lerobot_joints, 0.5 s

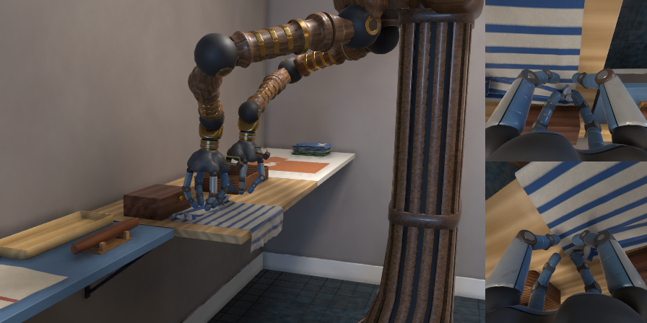R joints 31 76 -118 113 60 -70 73, 537 -40 64, 9 1 -100, 94 32 9, 40, tips 0 -30 179, 30 0 179, 0 30 179, -30 0 179. L joints 54 81 -122 116 60 -65 27, 560 239 65, 9 0 -100, -70 71 -6, 40, tips 0 30 179, 30 0 179, 0 -30 179, -29 0 179. Torso joints 464. Base. Camera -209 1913 494, 35 -92 -16, -93 -36 1
{"right_j1.pos": 30.8, "right_j2.pos": 76.4, "right_j3.pos": -117.8, "right_j4.pos": 113.2, "right_j5.pos": 59.7, "right_j6.pos": -70.4, "right_j7.pos": 73.1, "right_grip.pos": 21, "right_thumb_x.pos": 0.0, "right_thumb_y.pos": -29.9, "right_thumb_z.pos": 178.5, "right_index_x.pos": 29.9, "right_index_y.pos": -0.1, "right_index_z.pos": 178.8, "right_middle_x.pos": 0.0, "right_middle_y.pos": 29.9, "right_middle_z.pos": 178.8, "right_ring_x.pos": -30.1, "right_ring_y.pos": 0.0, "right_ring_z.pos": 178.6, "left_j1.pos": 53.5, "left_j2.pos": 81.3, "left_j3.pos": -122.3, "left_j4.pos": 116.3, "left_j5.pos": 60.4, "left_j6.pos": -64.5, "left_j7.pos": 27.4, "left_grip.pos": 21, "left_thumb_x.pos": 0.0, "left_thumb_y.pos": 30.0, "left_thumb_z.pos": 178.9, "left_index_x.pos": 30.2, "left_index_y.pos": -0.1, "left_index_z.pos": 179.1, "left_middle_x.pos": 0.2, "left_middle_y.pos": -29.9, "left_middle_z.pos": 178.7, "left_ring_x.pos": -29.4, "left_ring_y.pos": 0.0, "left_ring_z.pos": 178.8, "t1.pos": 464.0, "forward.pos": 0.0, "left.pos": 0.0, "turn_left.pos": 0.0}

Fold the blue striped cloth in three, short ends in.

{"right_j1.pos": 28.2, "right_j2.pos": 77.9, "right_j3.pos": -120.7, "right_j4.pos": 116.3, "right_j5.pos": 63.0, "right_j6.pos": -69.3, "right_j7.pos": 57.9, "right_grip.pos": 21, "right_thumb_x.pos": 0.0, "right_thumb_y.pos": -29.6, "right_thumb_z.pos": 178.7, "right_index_x.pos": 29.8, "right_index_y.pos": 0.0, "right_index_z.pos": 178.9, "right_middle_x.pos": -0.2, "right_middle_y.pos": 30.6, "right_middle_z.pos": 178.8, "right_ring_x.pos": -30.3, "right_ring_y.pos": 0.0, "right_ring_z.pos": 178.6, "left_j1.pos": 55.6, "left_j2.pos": 81.2, "left_j3.pos": -125.4, "left_j4.pos": 122.1, "left_j5.pos": 60.2, "left_j6.pos": -66.3, "left_j7.pos": 30.0, "left_grip.pos": 21, "left_thumb_x.pos": 0.0, "left_thumb_y.pos": 30.0, "left_thumb_z.pos": 178.9, "left_index_x.pos": 30.3, "left_index_y.pos": -0.3, "left_index_z.pos": 178.8, "left_middle_x.pos": -0.1, "left_middle_y.pos": -30.1, "left_middle_z.pos": 178.7, "left_ring_x.pos": -30.5, "left_ring_y.pos": -0.1, "left_ring_z.pos": 178.8, "t1.pos": 464.0, "forward.pos": 0.1, "left.pos": -0.1, "turn_left.pos": 0.0}
